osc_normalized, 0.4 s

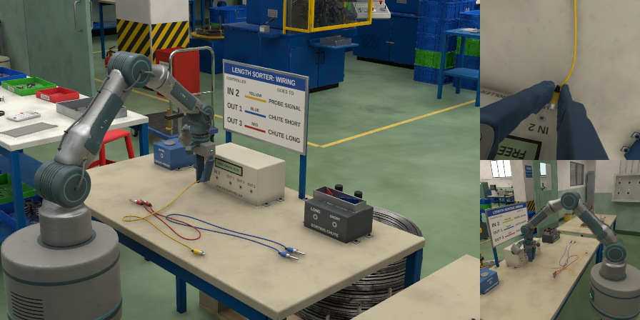R 613 -151 874, 0 0 -100, 39 92 0, 11. Base. Camera -1452 -1263 1735, 86 40 -32, 42 -91 1

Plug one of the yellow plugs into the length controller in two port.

[0.012, -0.011, -0.015, 0.000, 0.000, 0.000, 1.00, 0.000, 0.000, 0.000]
